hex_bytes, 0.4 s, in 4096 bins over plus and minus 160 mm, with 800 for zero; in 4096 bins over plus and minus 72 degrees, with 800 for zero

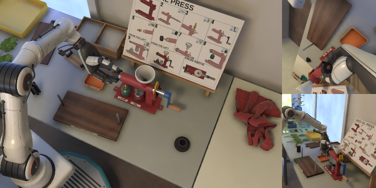R -123 1151 696, 91 1 -41, -8 98 -15, 45, tips 23 32 177, 34 98 178, 9 99 178, -14 59 81, -31 59 73. Base. Camera 1307, 0 89 46, 100 0 0

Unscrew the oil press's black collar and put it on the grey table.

7F68057FB8037FC50EC7E7F87C780280B81A8008038258037F58137F47F980D7FA800800800
